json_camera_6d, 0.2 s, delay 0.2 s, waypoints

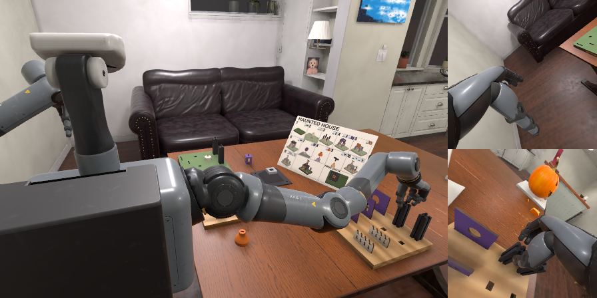R 662 194 895, 4 90 43, 94 -18 29, 36, tips 17 22 123, 26 74 125, 6 75 124, -13 40 67. L -540 -76 878, -1 91 42, 31 40 -86, 96, tips 17 13 122, 29 -106 123, 6 -107 125, -18 -107 121. Base. Camera 673, 1 -91 -42
{"right": {"position": [0.662, 0.194, 0.895], "rotation": [-0.335, -0.394, 0.856, 0.941, -0.177, 0.287], "gripper": 0.036, "thumb": [0.017, 0.022, 0.123], "index": [0.026, 0.074, 0.125], "middle": [0.006, 0.075, 0.124], "ring": [-0.013, 0.040, 0.067]}, "left": {"position": [-0.540, -0.076, 0.878], "rotation": [0.950, -0.124, 0.285, 0.311, 0.398, -0.863], "gripper": 0.096, "thumb": [0.017, 0.013, 0.122], "index": [0.029, -0.106, 0.123], "middle": [0.006, -0.107, 0.125], "ring": [-0.018, -0.107, 0.121]}, "base": [0.000, 0.000, 0.000]}

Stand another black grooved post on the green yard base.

{"right": {"position": [0.661, 0.207, 0.901], "rotation": [-0.341, -0.392, 0.854, 0.939, -0.179, 0.293], "gripper": 0.039, "thumb": [0.017, 0.019, 0.124], "index": [0.026, 0.074, 0.125], "middle": [0.006, 0.074, 0.125], "ring": [-0.013, 0.040, 0.067]}, "left": {"position": [-0.541, -0.075, 0.879], "rotation": [0.950, -0.124, 0.285, 0.311, 0.398, -0.863], "gripper": 0.096, "thumb": [0.017, 0.013, 0.122], "index": [0.029, -0.106, 0.123], "middle": [0.006, -0.107, 0.125], "ring": [-0.018, -0.107, 0.121]}, "base": [0.000, 0.000, 0.000]}
